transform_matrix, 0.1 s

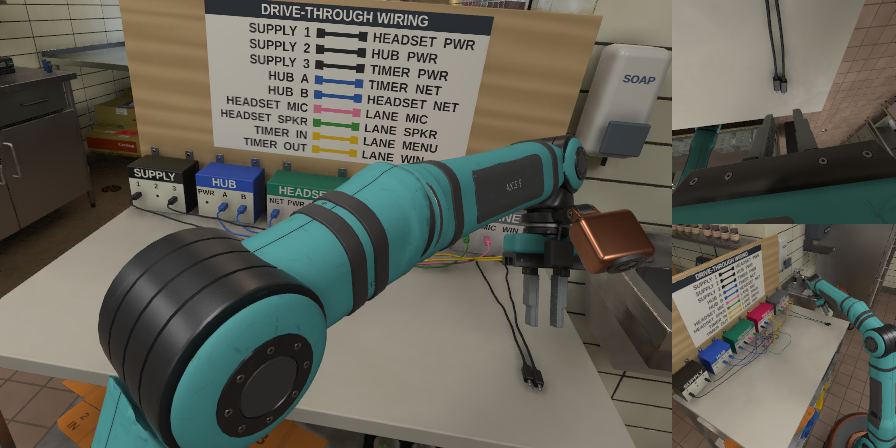R 424 -613 101, -49 6 -87, -12 -99 1, 26. Base. Camera -28 -227 490, 88 -14 -46, -12 -99 6
matrix: 0.862 -0.124 -0.492 0.424 -0.112 -0.992 0.055 -0.613 -0.495 0.007 -0.869 0.101; gripper: 0.026
base: 0.000 0.000 0.000

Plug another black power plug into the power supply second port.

matrix: 0.826 -0.303 -0.475 0.405 -0.262 -0.953 0.153 -0.617 -0.499 -0.001 -0.867 0.068
